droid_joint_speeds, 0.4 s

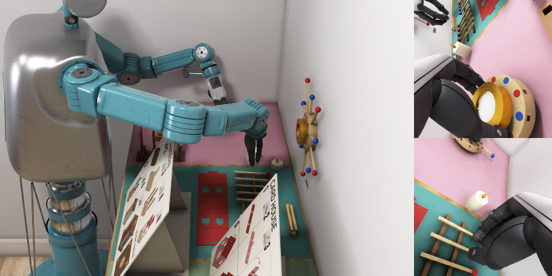R joints 102 54 -112 92 105 -41 -29, 540 -261 97, -1 -10 -100, 55 83 -9, 11, tips 15 34 124, 21 60 125, 4 60 125. L joints 48 14 -27 79 58 -82 -68, 567 100 55, 26 -1 -97, 1 100 0, 63, tips 15 -8 125, 21 -86 125, 4 -86 125. Torso joints 287. Base. Camera -51 -1600 1067, 27 81 -52, 95 -31 1

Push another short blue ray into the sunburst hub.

[-0.27, 0.38, 0.25, -0.25, 0.43, -0.43, -1.17, 0.88, 0.000, 0.000, 0.000, 0.000, 0.000, 0.000, 0.000, 0.000, 0.000, -0.19, -0.02, 0.01, 0.35, -0.49, 0.16, 0.77, 0.50, 0.000, 0.000, 0.000, 0.000, 0.000, 0.000, 0.000, 0.000, 0.000, 0.000, 0.000, 0.000, 0.000]
